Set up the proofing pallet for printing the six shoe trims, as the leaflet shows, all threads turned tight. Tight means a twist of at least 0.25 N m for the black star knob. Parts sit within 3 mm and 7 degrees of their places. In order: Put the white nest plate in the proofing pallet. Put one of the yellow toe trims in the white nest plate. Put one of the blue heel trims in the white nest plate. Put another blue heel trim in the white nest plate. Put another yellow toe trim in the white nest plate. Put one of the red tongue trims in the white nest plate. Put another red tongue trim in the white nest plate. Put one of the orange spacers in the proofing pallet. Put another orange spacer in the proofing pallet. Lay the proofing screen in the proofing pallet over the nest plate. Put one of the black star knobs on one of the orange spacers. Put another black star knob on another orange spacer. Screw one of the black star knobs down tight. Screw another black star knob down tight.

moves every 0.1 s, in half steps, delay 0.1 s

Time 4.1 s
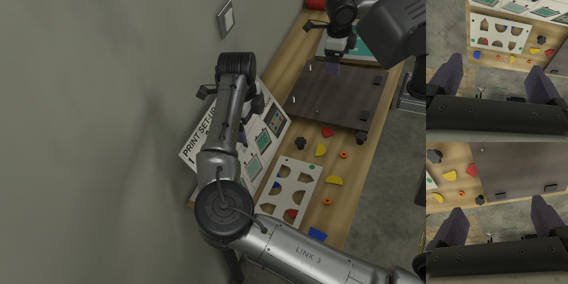C549 R561701484500600500547500588094e642667481 L490678412500600500547500588094e479645332

R461536442500474500500 L482500468
R447548419500462500500 L474500453
R437558404500448500500 L464500437
R434560399500440500500 L459500427
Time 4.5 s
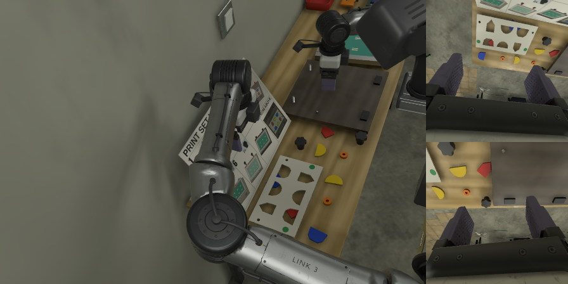C549 R552709472500600501527499596075e635669483 L486678405500600500547500588094e476646326

R432562398498434499500 L456500422
R433562397498430499500e397534503 L457500420e476502420
R433562397500428500500e393534495 L455500420e480500419
R432560398499428502500 L455500420
